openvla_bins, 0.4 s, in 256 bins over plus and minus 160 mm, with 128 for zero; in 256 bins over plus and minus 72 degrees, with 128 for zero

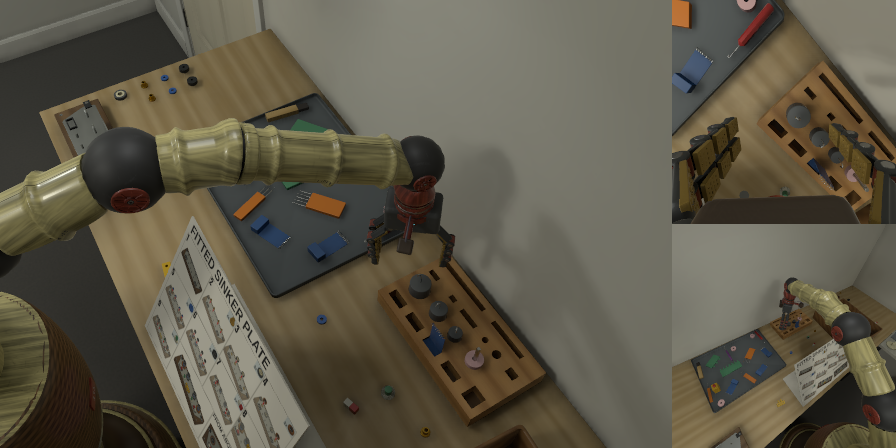R 135 59 1244, 5 54 84, 98 13 -14, 109. Base. Camera 1196, -1 -58 -81

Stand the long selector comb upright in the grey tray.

78 77 180 126 94 86 255 128 128 128
